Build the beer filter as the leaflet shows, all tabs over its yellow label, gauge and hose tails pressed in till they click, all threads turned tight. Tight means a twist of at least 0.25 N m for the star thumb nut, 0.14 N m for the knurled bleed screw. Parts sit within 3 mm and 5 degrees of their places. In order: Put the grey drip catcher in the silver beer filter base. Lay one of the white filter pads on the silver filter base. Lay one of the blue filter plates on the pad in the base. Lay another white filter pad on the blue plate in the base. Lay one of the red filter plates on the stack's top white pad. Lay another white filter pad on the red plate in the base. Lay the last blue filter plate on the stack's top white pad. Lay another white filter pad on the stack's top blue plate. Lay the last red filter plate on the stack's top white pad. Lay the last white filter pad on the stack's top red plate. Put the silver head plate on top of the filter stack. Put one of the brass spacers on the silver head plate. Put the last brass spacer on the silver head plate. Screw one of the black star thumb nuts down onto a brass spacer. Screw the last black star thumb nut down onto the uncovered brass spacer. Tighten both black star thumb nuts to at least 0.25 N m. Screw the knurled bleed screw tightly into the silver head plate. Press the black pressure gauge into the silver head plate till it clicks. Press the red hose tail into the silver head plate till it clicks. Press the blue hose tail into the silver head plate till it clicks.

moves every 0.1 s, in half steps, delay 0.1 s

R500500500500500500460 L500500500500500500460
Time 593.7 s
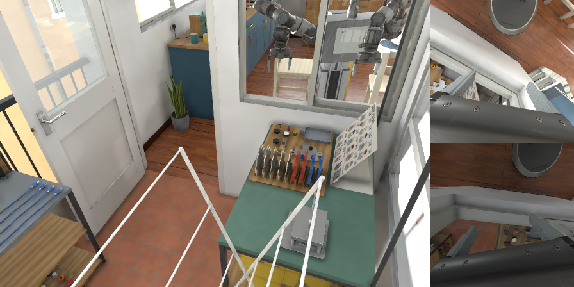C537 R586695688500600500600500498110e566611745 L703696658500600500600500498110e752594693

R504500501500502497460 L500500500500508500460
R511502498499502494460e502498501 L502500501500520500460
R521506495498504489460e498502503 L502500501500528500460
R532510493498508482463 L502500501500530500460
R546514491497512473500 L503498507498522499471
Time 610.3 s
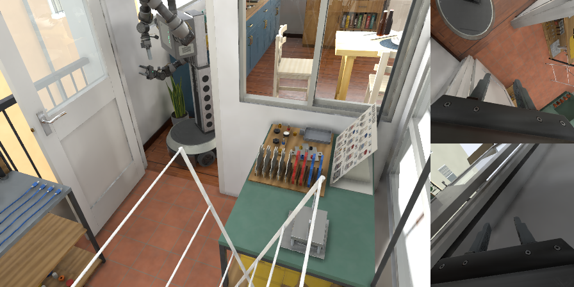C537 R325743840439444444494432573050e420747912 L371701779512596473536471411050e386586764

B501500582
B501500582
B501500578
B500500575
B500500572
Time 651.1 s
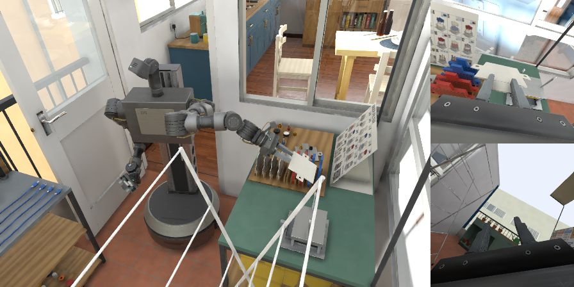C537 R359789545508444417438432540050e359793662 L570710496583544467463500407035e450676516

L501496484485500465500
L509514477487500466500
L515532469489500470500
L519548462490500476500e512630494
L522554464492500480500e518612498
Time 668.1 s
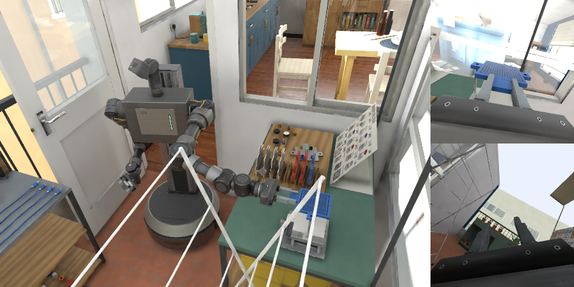C537 R359789545508444417438432540050e359793662 L569724452593500464464500407036e450713509

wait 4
L500500500498500499500
L499500502
L497502500500500497500
L497502500
L498504499498500499500
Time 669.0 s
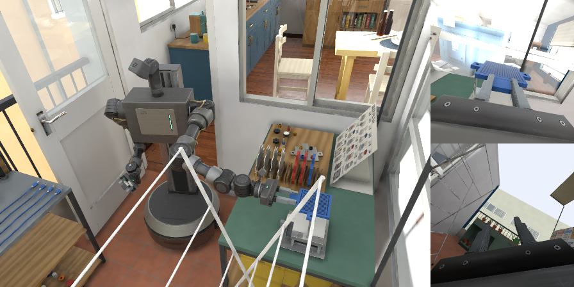C537 R359789545508444417438432540050e359793662 L569725452593499464464500407036e450713509

L500506500498500499500
L500514500
L500524500
L500536500
L500546500
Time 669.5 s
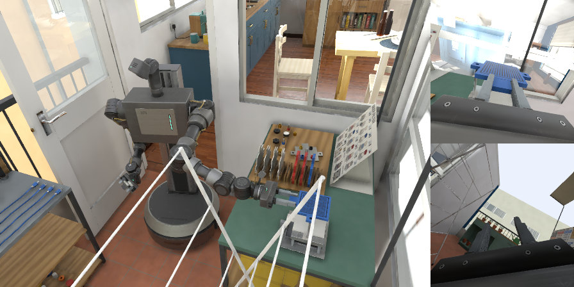C537 R359789545508444417438432540050e359793662 L569729452593499464464500407036e451718509

L500552500
L500556503
L499556502e510532502
L500556500e513530502
L500546500e509532504
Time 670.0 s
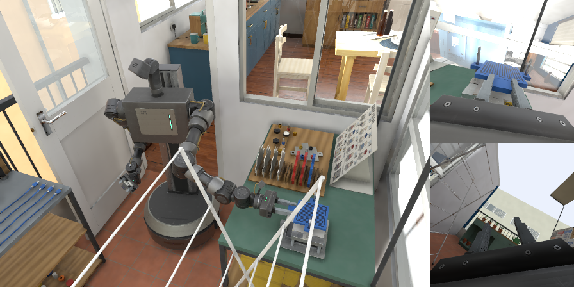C537 R359789545508444417438432540050e359793662 L569744452593498464464500407036e453727510

L500538500
L500522500
L500512500
hold
hold
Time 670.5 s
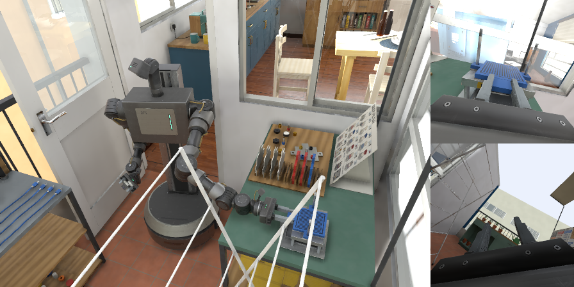C537 R359789545508444417438432540050e359793662 L569752452593499464464500407036e454731511

hold
L499500502500500500522
hold
hold
hold
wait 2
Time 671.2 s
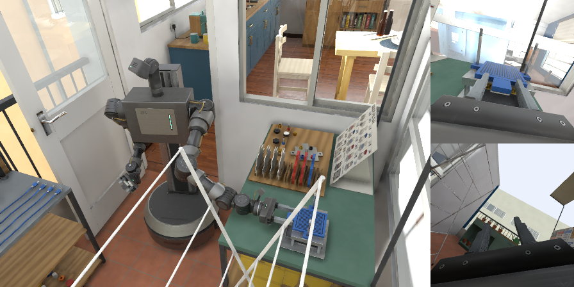C537 R359789545508444417438432540050e359793662 L569752452593499464464500407058e454731511

L499494502
L496482502
L491466509500500503500
L487454522503500507500
L486448544507500515500
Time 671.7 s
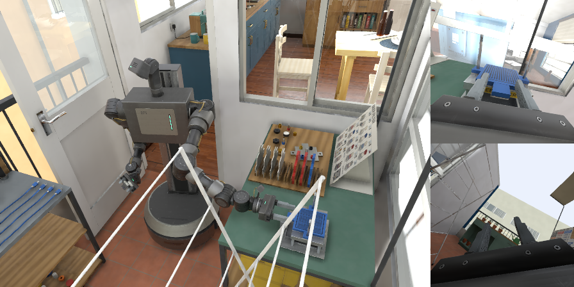C537 R359789545508444417438432540050e359793662 L567746454593501464464500407058e450726511

L489452568510500524500
L492460585513500531500
L493470593513498534500e483380507
L493474597514498536500e496372512
L493476600515500538500e510370517
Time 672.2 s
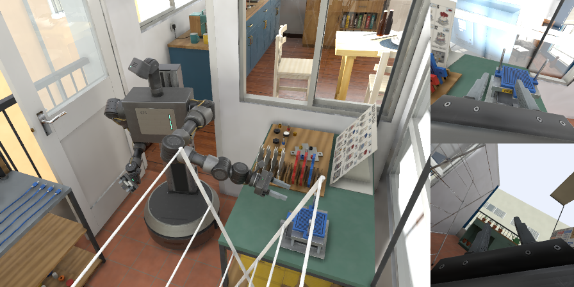C537 R359789545508444417438432540050e359793662 L565736474590526465464500407058e443704512

L494478599515500538500e528366522
L498478594514498539500e544364528
L501484586516498540500e557374533
L505488577517500539500e571382538
L509494570517500539500
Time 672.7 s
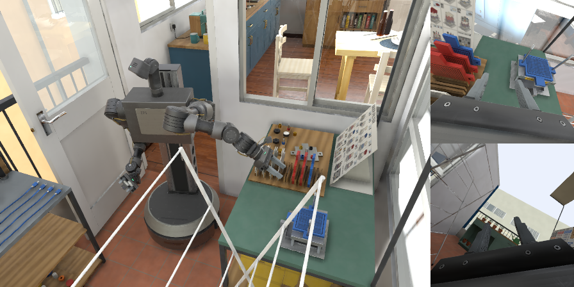C537 R359789545508444417438432540050e359793662 L563730499575560471464499407058e450670518

L512496562515500538500
L515496559515502538500
L514498556515502538500
L513496558515500538500
L513494558515498538500
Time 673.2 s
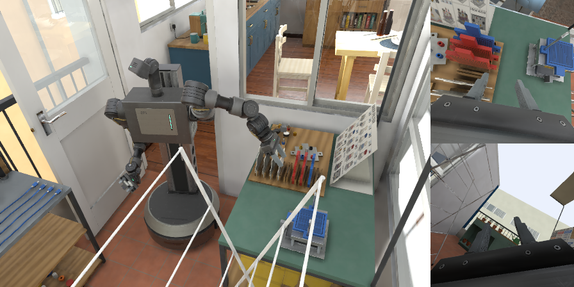C537 R359789545508444417438432540050e359793662 L566730515549585480463500407058e472647529

L513494558515500538500
L514494561515500538500
L513494558514500536500e585474550
L511496557514500536500
L509500550513500531500
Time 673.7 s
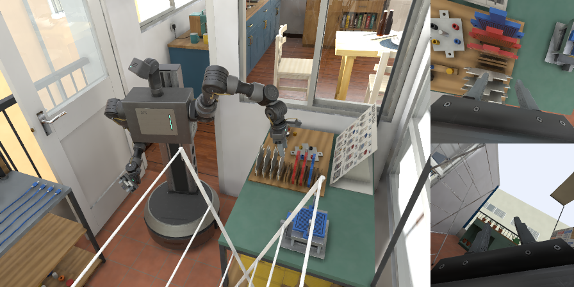C537 R359789545508444417438432540050e359793662 L570728531517598493463499407058e494638541

L508506540510500524500
L504510525507500517500
L502512511
L499508504
L499504502
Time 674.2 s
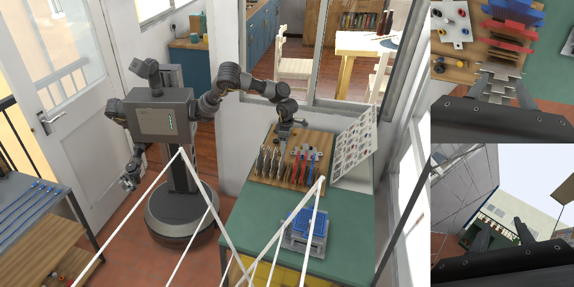C537 R359789545508444417438432540050e359793662 L571730539501600499463500407058e508638547

hold
hold
hold
L500500500502500501500
hold
hold
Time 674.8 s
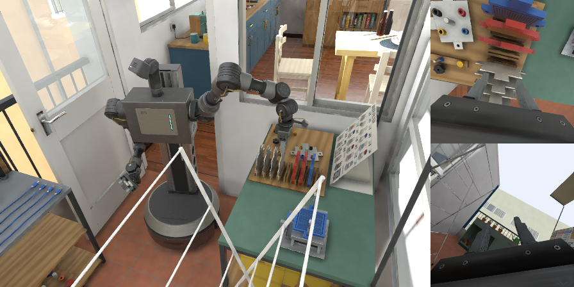C537 R359789545508444417438432540050e359793662 L571730539501600500463500407058e508638547

L500506500
L500514500
L500526500
L502534501
L502538501
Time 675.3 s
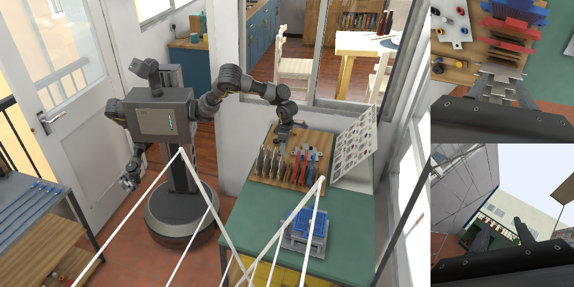C537 R359789545508444417438432540050e359793662 L571733539500600500463500407058e509640546

L499534502
L497522500
L500510500
L500504500
hold
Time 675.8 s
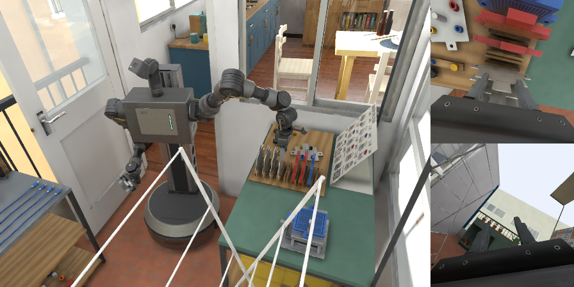C537 R359789545508444417438432540050e359793662 L571741539500600500463500407058e511644542

hold
L500500500500498500460
L500498500500498500460
L500498500500500500460
L499500502500502500460
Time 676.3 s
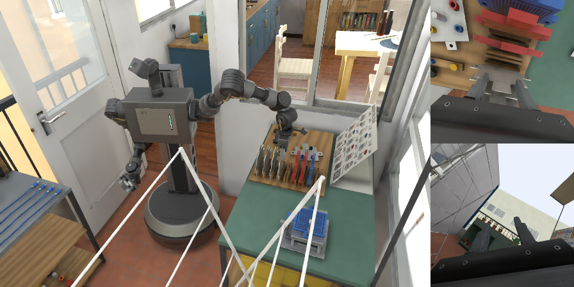C537 R359789545508444417438432540050e359793662 L571741539500600500464500407049e511644542

L499500502500500500464
hold
L500498500
L500490497
L497480493
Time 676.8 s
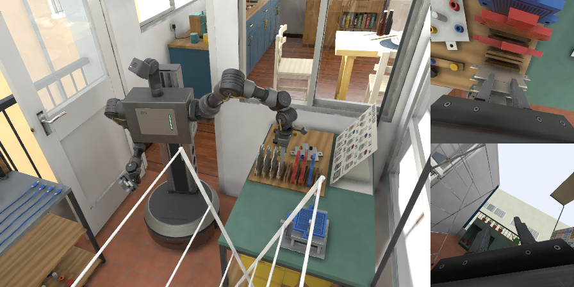C537 R359789545508444417438432540050e359793662 L571741539500600500464500407035e511644542

L491466479498500499500
L484456460498500496500
L476452440497500493500
L474454423495500489500
L474460416493500485500e445486491
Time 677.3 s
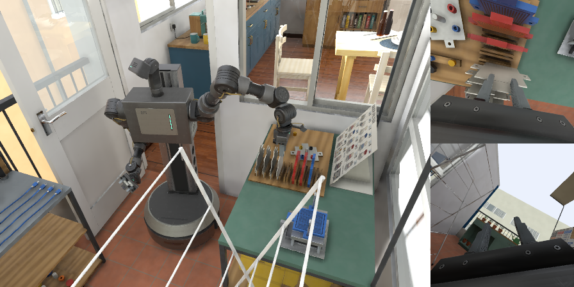C537 R359789545508444417438432540050e359793662 L567730529503600499464500407035e502639543

L475466417493500483500e442492489
L480472425491500479500
L483476430490500473500
L488476438489500468500
L489476439485502465500
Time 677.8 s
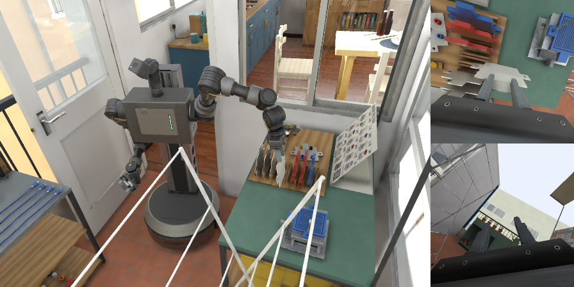C537 R359789545508444417438432540050e359793662 L562722508524597491464500407035e484640537

L491476440485502465500
L491478443485500465500
L490478441485500465500
L491476440486500464500
L490474441488500465500e430540478
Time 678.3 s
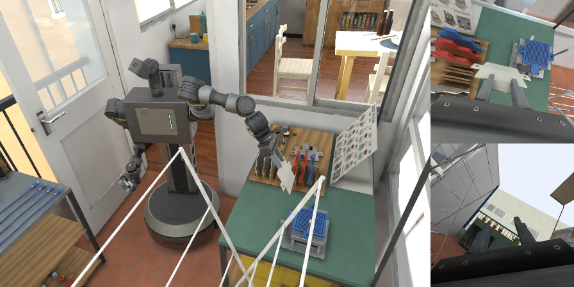C537 R359789545508444417438432540050e359793662 L560717493550584480464499407035e467645531

L490474441485500465500e435542481
L491474443485500465500e438548481
L490476441485500465500
L490478441486500464500
L495484445486500464500
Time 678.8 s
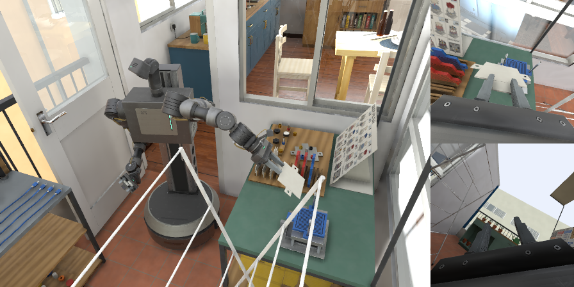C537 R359789545508444417438432540050e359793662 L557710477574560471464499407035e449658526

L506498446485500465500
L517514448485500465500
L528532449486500464500
L534544451488500465500
L538550456487500466500
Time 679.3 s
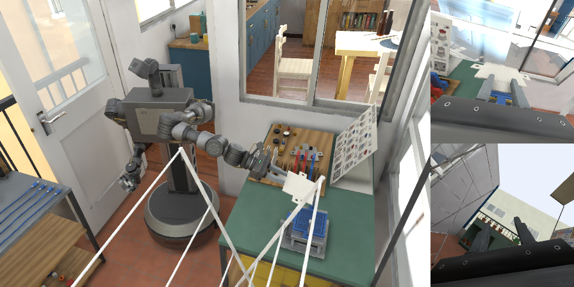C537 R359789545508444417438432540050e359793662 L560711463589529465464500407035e443681516

L538548460486500468500
L527542468490500473500e532590479
L521532478492500480500e529566486
L512520489495500489500e519544491
L505512496
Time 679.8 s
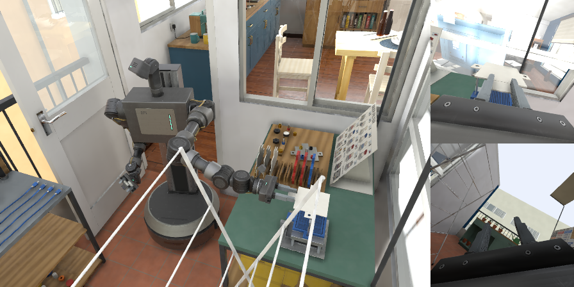C537 R359789545508444417438432540050e359793662 L568723453593502464464500407035e450707509

L501504498
L500502500
hold
hold
hold
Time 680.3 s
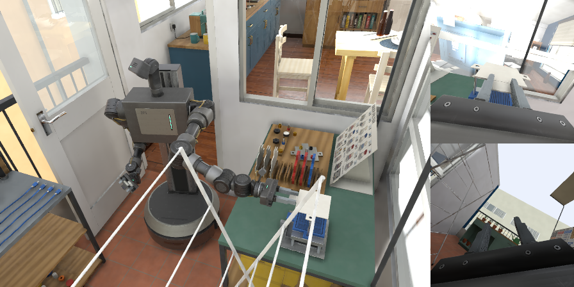C537 R359789545508444417438432540050e359793662 L569725452593500464464500407035e451710509

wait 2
L502500501500500497500
L502502501
L503504500
L501504498498498499500
L500506500
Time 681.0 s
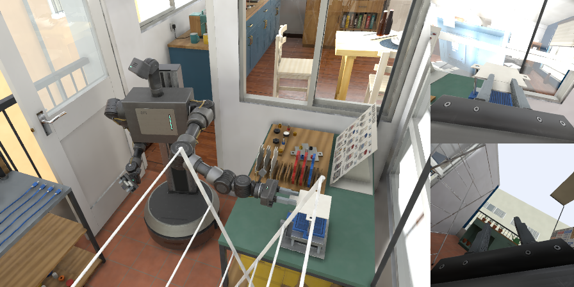C537 R359789545508444417438432540050e359793662 L569725452593499464464500407035e452711509

L500508500500500500500
L500512500
L500520500
L500532500
L500542500
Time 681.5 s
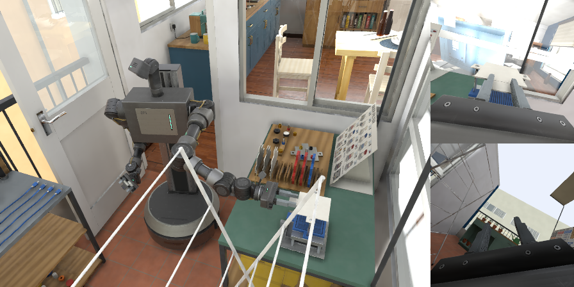C537 R359789545508444417438432540050e359793662 L569730452593499464464499407035e452715509

L500548500
L500550500
L500552500
L500550500
L500544500
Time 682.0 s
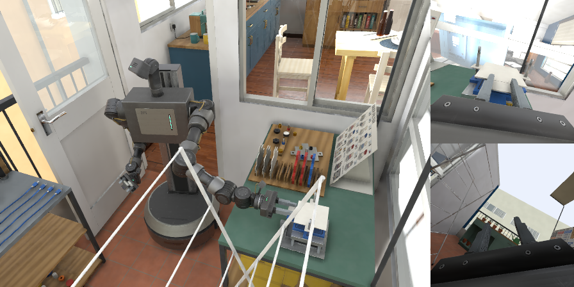C537 R359789545508444417438432540050e359793662 L569744452593499464464500407035e454724509

L499534502
L500520500
L500510500
hold
hold
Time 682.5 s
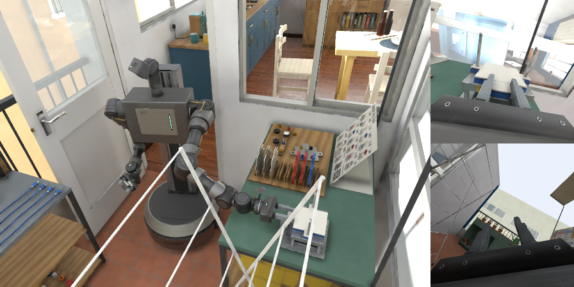C537 R359789545508444417438432540050e359793662 L569749452593499464464500407035e455728510

L500502500500500500523
hold
hold
hold
hold
hold
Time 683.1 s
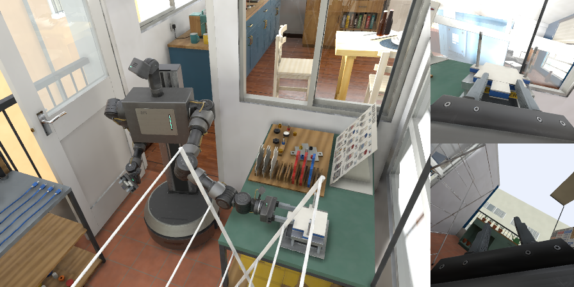C537 R359789545508444417438432540050e359793662 L569749452593499464464500407058e455728510

L499496502
L491492506
L480488511e476480503
L472478519501500506500
L469472530505500511500
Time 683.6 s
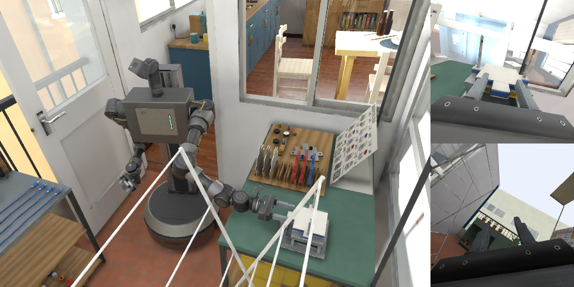C537 R359789545508444417438432540050e359793662 L566748453593499464464500407058e452727510

L480472542509500519500
L498476552510500527500
L514478556511498532500
L520482558514498536500
L522484559515500538500
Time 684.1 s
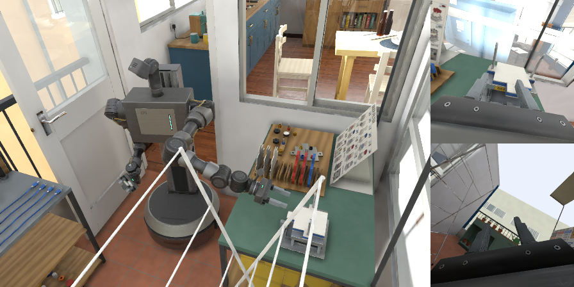C537 R359789545508444417438432540050e359793662 L565741466591523465464500407058e445707511

L522482562515500538500
L522482562515500538500e557380513
L521482561515500538500
L519482560515500538500
L519482560515500538500
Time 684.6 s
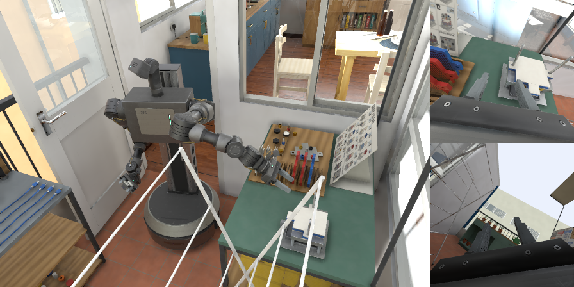C537 R359789545508444417438432540050e359793662 L570736483577557470464500407058e457677513

L519480560515500538500
L520480563514500539500
L521482564514500539500
L527482563514500536500
L536486564514500536500
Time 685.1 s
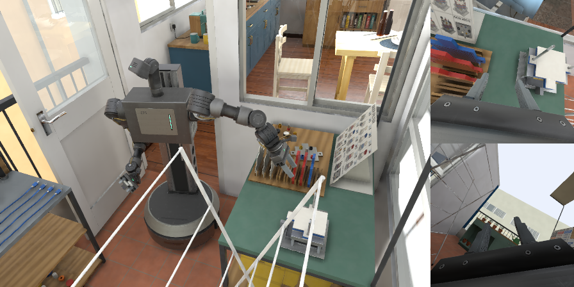C537 R359789545508444417438432540050e359793662 L576730501549585481464500407058e483652526

L543490567515500538500e616460557
L553492571515500538500
L555494571514500536500
L553494567515500535500
L550496564515500535500
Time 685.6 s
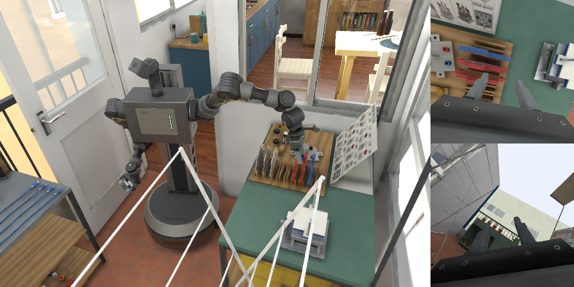C537 R359789545508444417438432540050e359793662 L588728518521598492464500407058e509646539

L543502554512500528500
L532508542508500520500
L515508520504500512500
L505506506
L500504503502500501500
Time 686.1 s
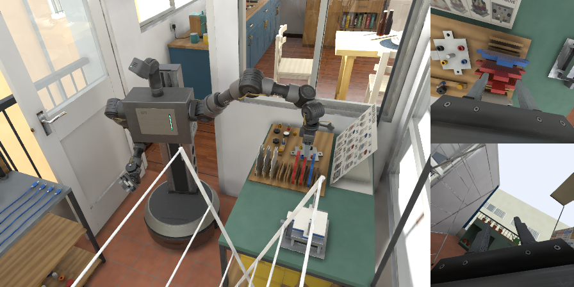C537 R359789545508444417438432540050e359793662 L597730529500600499463499407058e533650554

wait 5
L500500500
hold
hold
L500506500
L500514500
